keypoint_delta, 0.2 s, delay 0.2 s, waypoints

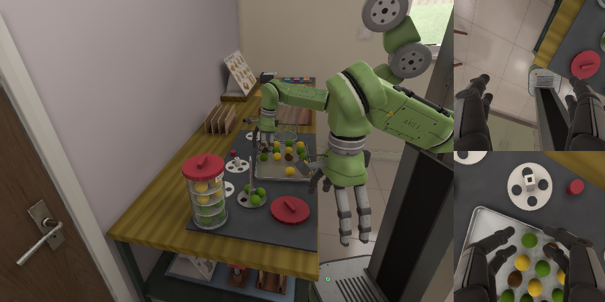R 105 551 971, -20 98 -5, -24 0 97, 46, tips 18 -31 147, 18 31 146, -18 31 146, -18 -31 147. L 194 387 398, 0 100 0, -13 0 99, 126, tips 18 74 147, 18 -74 147, -18 -74 147, -18 74 147. Base. Camera 632, -4 50 87, 100 8 0

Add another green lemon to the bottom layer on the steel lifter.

R497532499502500495500500504t500500500i500500500m500500500r500500500 L501500500500500499500500499 B500500500
